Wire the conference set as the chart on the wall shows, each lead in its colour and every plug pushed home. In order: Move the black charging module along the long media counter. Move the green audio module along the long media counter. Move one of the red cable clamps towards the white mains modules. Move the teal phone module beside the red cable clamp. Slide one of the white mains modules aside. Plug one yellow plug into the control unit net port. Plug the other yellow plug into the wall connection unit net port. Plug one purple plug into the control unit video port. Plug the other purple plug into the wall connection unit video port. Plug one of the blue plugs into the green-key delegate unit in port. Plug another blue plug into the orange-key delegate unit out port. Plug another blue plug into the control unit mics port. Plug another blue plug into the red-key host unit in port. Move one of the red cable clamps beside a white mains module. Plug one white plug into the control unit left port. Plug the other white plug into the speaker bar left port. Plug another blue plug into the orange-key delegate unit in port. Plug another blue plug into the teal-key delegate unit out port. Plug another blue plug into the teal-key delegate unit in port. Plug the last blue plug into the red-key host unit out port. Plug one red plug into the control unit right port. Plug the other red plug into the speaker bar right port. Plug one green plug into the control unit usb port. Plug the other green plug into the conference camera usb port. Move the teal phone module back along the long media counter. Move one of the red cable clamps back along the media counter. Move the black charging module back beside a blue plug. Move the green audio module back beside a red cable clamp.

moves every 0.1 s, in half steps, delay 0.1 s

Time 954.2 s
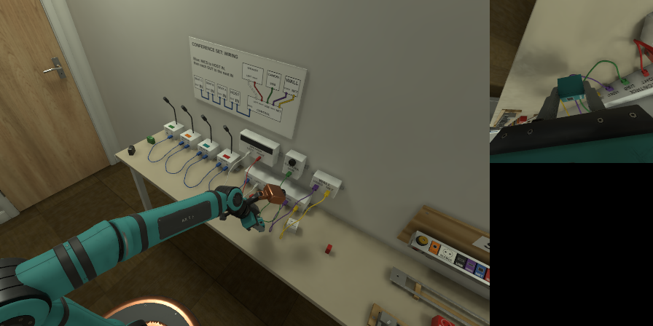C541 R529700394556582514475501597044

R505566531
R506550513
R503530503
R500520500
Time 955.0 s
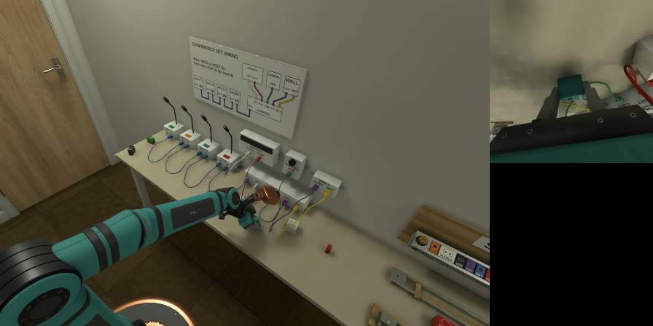C541 R528713402556582514475501597044

hold
R498498499
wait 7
R499498497500500500515
hold
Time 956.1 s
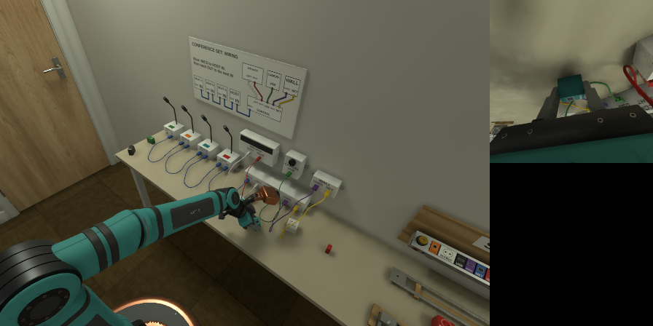C541 R528713402556582514475501597044

hold
hold
R498494499
R496482499
R494464494502498501500
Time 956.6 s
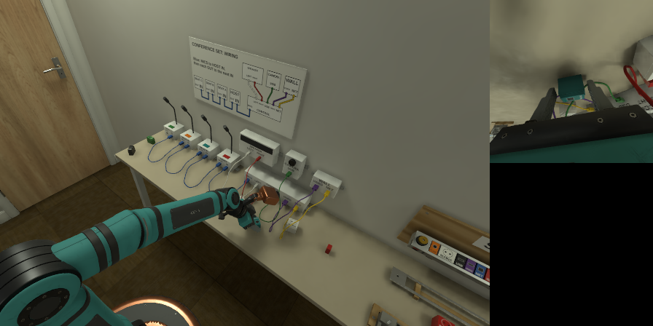C541 R528713402556582513475501597059

R492440480502496501500
R496422461502492501500
R510422432500484500500
R528432408500476500500
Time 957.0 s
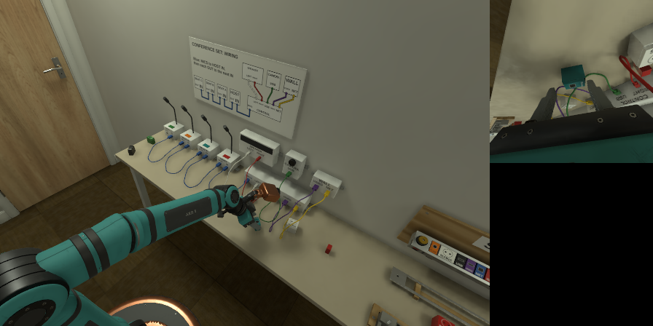C541 R527705399555582515473500596059

R553448395500470500500
R574460394500466500475
R596472405500464500500
R609480417501462498500
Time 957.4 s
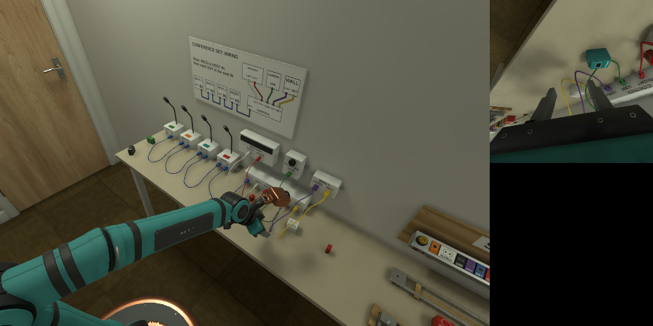C541 R535697384551582524459500591048

R621488430501462498500
R627494440501462498500
R633500453501464498500
R636506462501464498500
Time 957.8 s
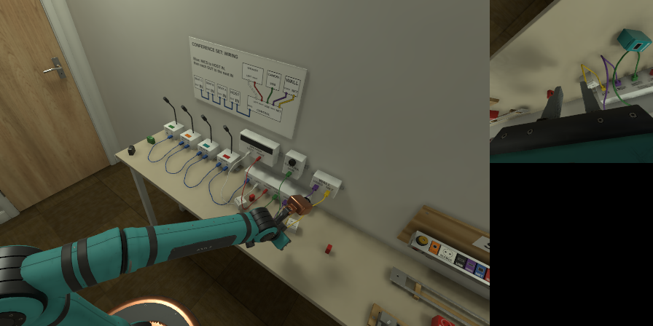C541 R553695374546582534441499581034

R638510475501466498500
R639516486501466498500
R639520501501468498500
R634526510500472500500
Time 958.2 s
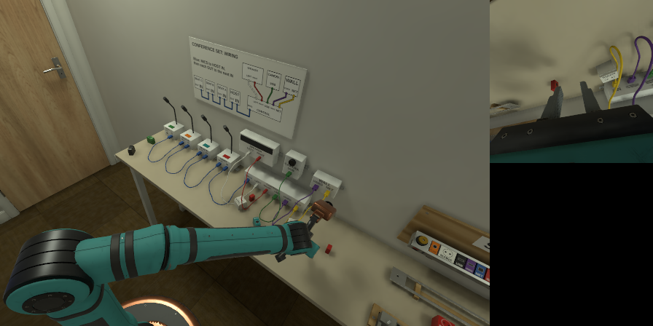C541 R574697370539582542427499569034

R622526519500476500500
R605524519500480500500
R577518516501486498500
R551510512501490498500
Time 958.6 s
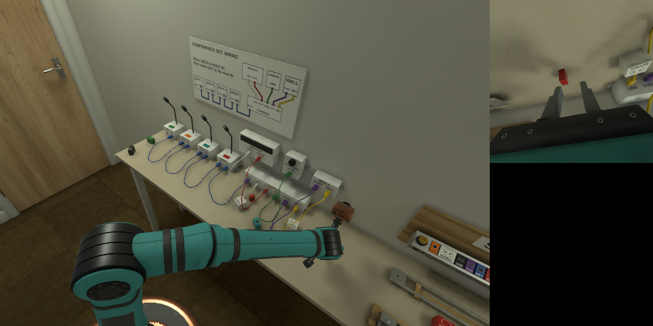C541 R593701373533582546419499559034

R529504507
R515500505
R508500502
R504500501
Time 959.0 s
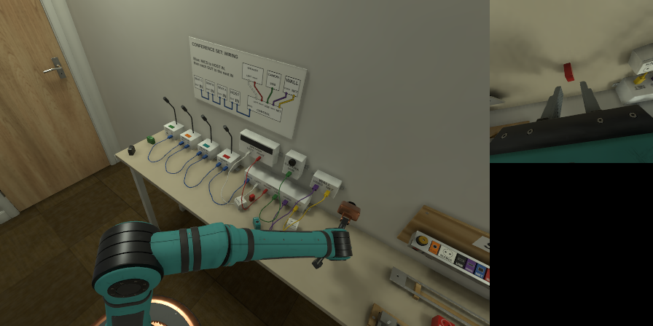C541 R599703374532582548417499556034

hold
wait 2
R497498501
R502508507500502500500
R506522513499504497500
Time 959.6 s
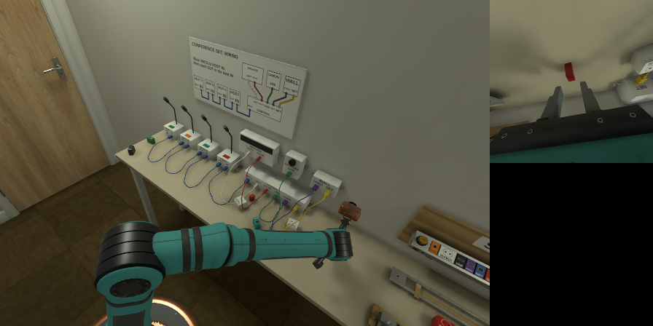C541 R599703374532582548417499556034

R508536515499506497500
R506544513
R503542509
R501536504500502500500
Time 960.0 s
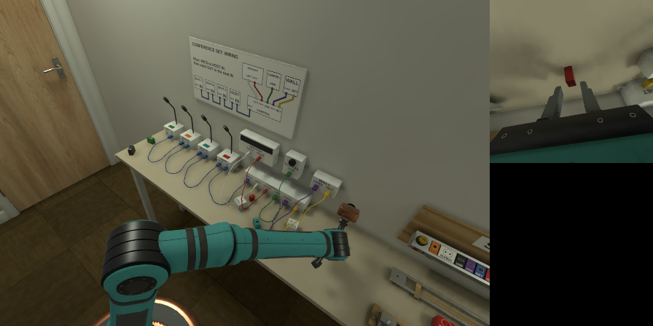C541 R601709376534582546419500558034

R499524502
R497514501
hold
hold
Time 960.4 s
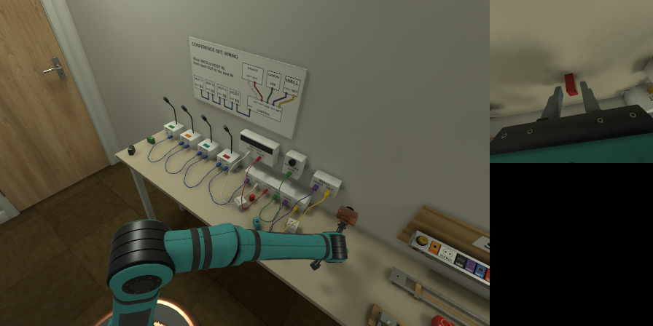C541 R601713376534582546419500559034

hold
R498498499500500500466
hold
hold
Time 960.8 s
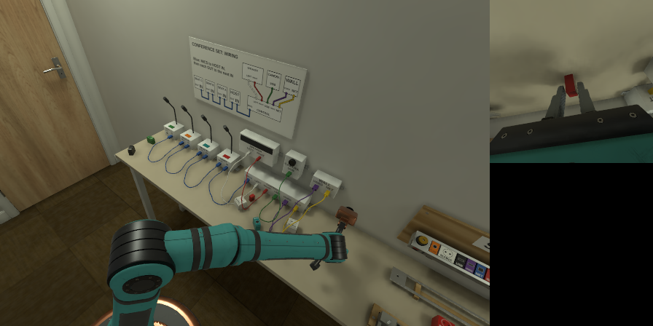C541 R601713377534582546419500559015

hold
R498494499
R496480499
R493462496
R480438489
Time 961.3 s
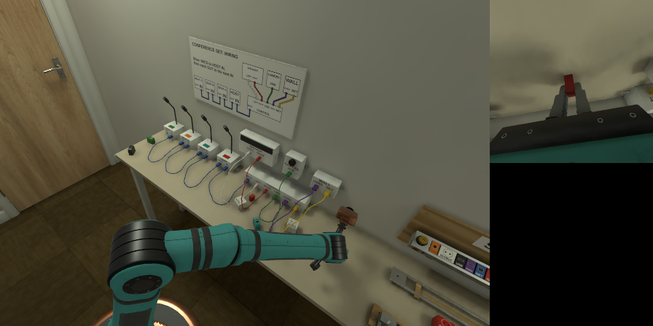C541 R601713376533582546419500559015

R461422483
R425424480
R390434481
R365450484500498500500
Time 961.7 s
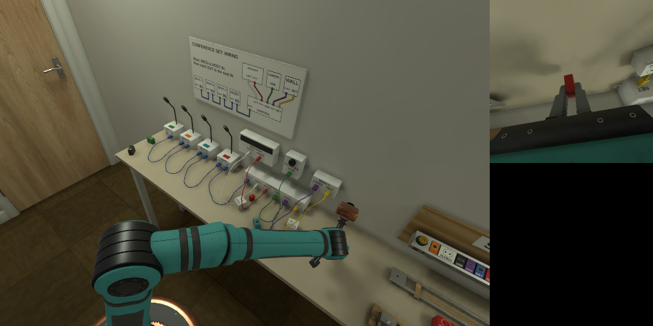C541 R597703374534582546419500559015

R353456486
R350462489
R349464493500498500500
R348466501
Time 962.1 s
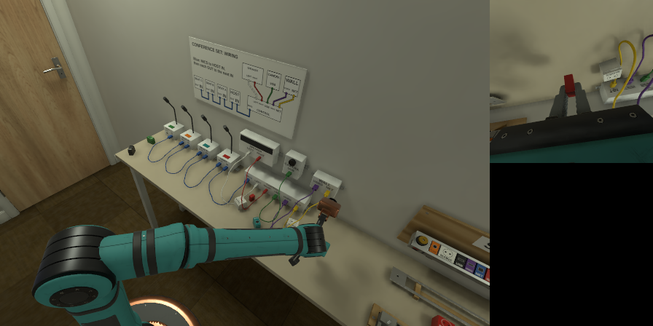C541 R573695372534582547419500558015

R349470512500498500500
R350476523
R352482536499496502500
R356490550
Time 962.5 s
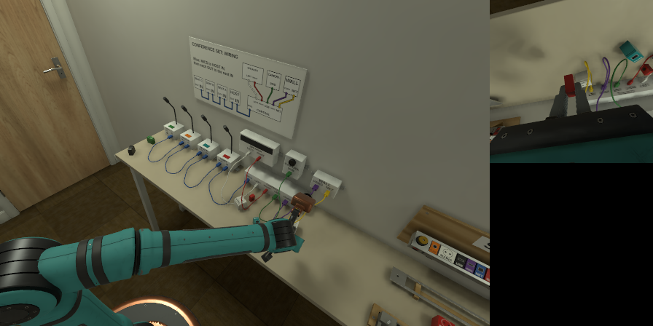C541 R550691374534582547418501558015

R359494559
R362498569
R363500573502496501500
R364500576
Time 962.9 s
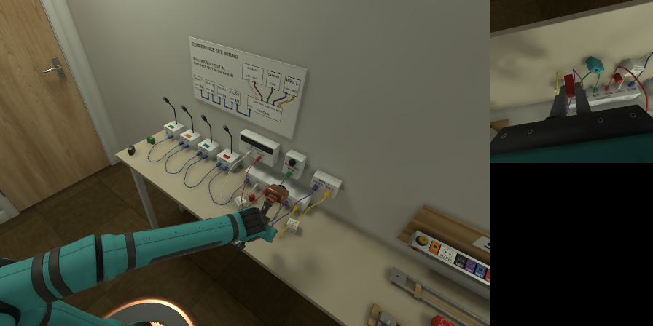C541 R532691381533582547418501557015

R366500576
R366502576
R369502580502496501500
R373508587
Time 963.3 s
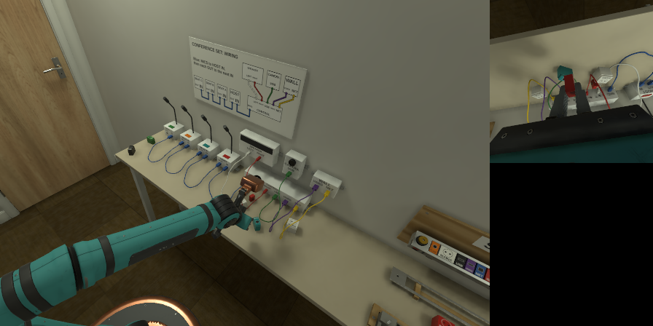C541 R511691393533582547417501556015

R381512596
R392518608
R403524618500496500500
R417532627
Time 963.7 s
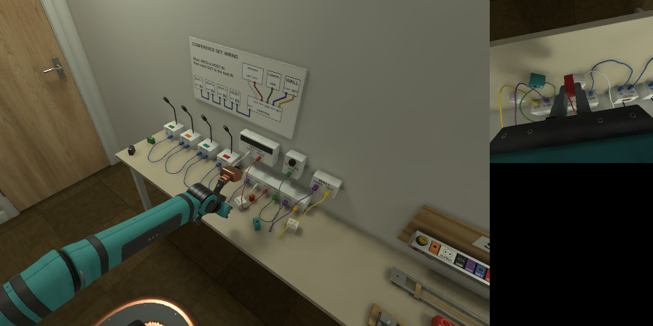C541 R493693406532582548416501555015

R430536633
R439542636
R445544638501498503500
R457546640
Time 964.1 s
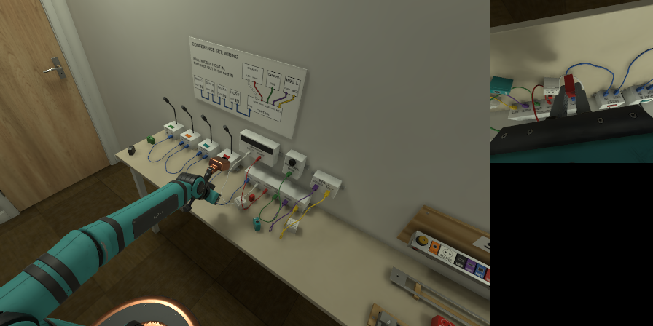C541 R482698426532582548416501554015

R473546636
R495552614502498501500
R512554588
R516548554
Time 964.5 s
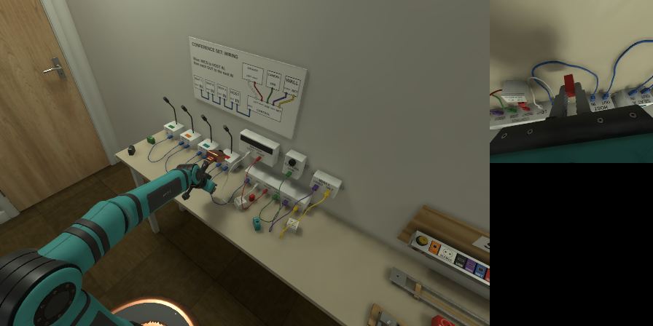C541 R477707448531582548415501553015

R512534527
R507522511
R501512503
R500508500
